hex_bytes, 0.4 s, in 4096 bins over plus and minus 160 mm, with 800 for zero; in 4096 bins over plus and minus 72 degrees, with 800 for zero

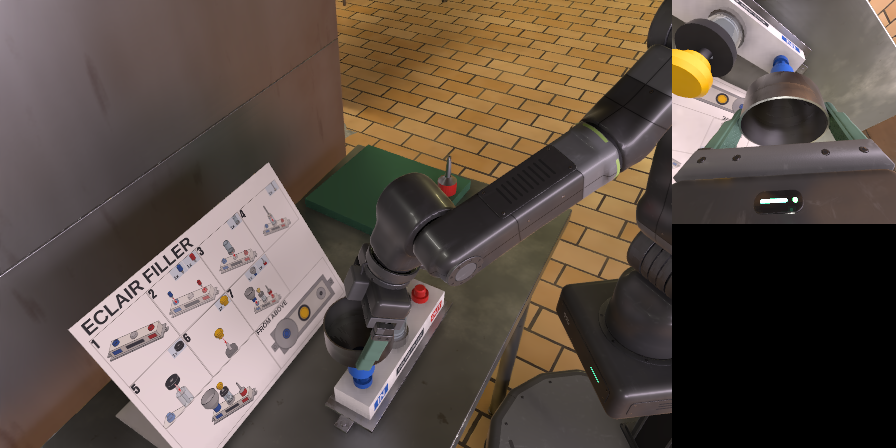R -12 637 480, -35 94 -4, 13 1 -99, 99. Camera 1668, -5 67 74, 100 7 0

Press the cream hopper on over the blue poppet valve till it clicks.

8067E380280080080030F
